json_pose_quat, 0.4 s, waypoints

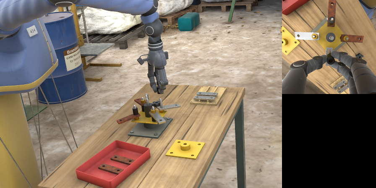R 733 -195 173, -2 3 -100, -49 87 4, 7, tips 0 -15 175, 15 15 177, -15 14 177. Base. Camera 975 -1810 816, -18 91 -37, 98 15 -12
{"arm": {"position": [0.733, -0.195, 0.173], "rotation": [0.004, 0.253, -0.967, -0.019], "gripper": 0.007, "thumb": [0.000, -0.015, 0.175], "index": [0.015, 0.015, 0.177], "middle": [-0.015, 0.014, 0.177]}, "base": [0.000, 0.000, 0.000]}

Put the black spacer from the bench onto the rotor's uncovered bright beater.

{"arm": {"position": [0.732, -0.194, 0.159], "rotation": [0.008, 0.253, -0.967, -0.022], "gripper": 0.000, "thumb": [0.000, 0.001, 0.168], "index": [0.015, 0.001, 0.171], "middle": [-0.015, 0.001, 0.172]}}
